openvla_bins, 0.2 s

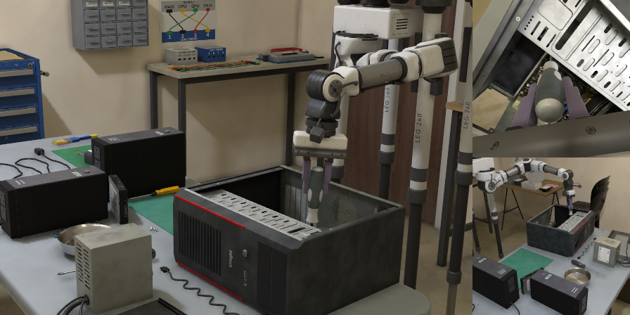R 172 67 1525, -7 98 21, -100 -7 -2, 31. Base. Camera 731, 1 -96 -28

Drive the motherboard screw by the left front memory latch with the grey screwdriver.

126 128 127 136 41 108 50 128 128 128
